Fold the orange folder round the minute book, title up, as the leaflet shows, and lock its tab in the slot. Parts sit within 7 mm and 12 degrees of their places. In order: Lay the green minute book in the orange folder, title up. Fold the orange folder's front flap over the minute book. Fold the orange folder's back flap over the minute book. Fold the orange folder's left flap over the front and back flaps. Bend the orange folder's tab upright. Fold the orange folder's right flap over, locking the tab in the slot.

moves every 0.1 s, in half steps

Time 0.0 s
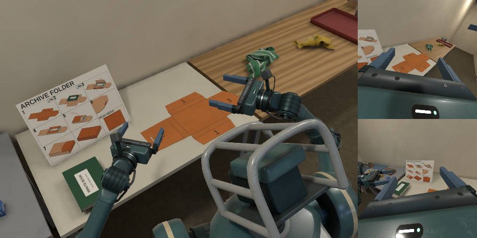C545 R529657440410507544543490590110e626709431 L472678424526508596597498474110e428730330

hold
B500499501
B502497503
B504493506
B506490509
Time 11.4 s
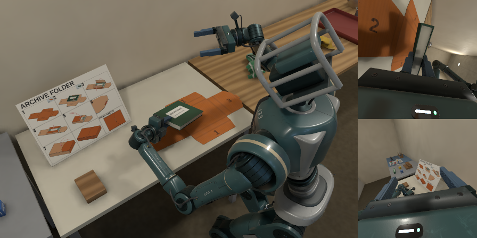C545 R517657507402508484484490598110e601709555 L489744500555531577519405525022e507749400

L578498590498536500500e496470600
L578498590499536502500
L575498587500536502500
L563510571500528500500
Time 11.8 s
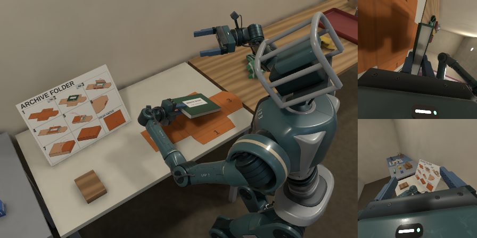C545 R517657507402508484484490598110e601709555 L505744519573535559527406521022e506741422

L544524551500520500500
L523530525
L506524509
L500516498501500498500
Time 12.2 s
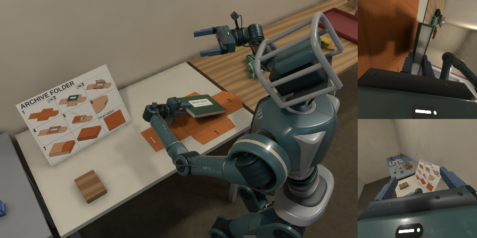C545 R517657507402508484484490598110e601709555 L509750524576536554529407520022e508736430

L500506498
hold
L500498500503500497500
hold
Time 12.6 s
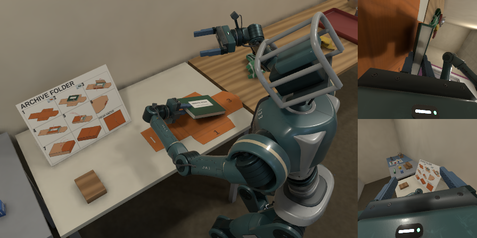C545 R517657507402507484484490598110e601709555 L509751524577535554529406519022e508736430

hold
L500496500501500496500
hold
hold
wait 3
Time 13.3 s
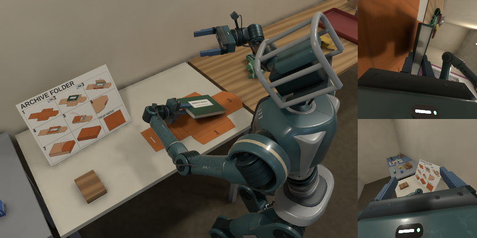C545 R517657507402508484484490598110e601709555 L509751524577534553528406520022e508736431

L501496498
hold
hold
hold
L498504500501498498500
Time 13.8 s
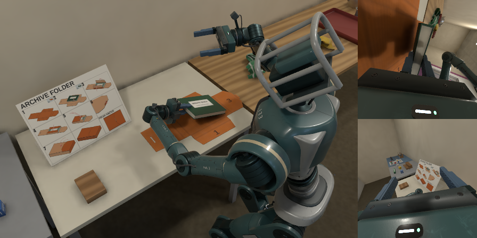C545 R517657507402508484484490598110e601709555 L510750523577534553528406520022e508736430

L498510500
L498514499
L500514498
L500510500
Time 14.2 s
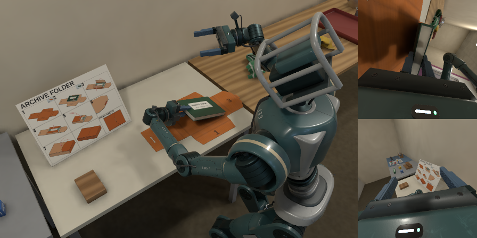C545 R517657507402508484484490598110e601709555 L509754523577534554528406520022e508737430

L500506500
L500504500
hold
L502502500498498500500
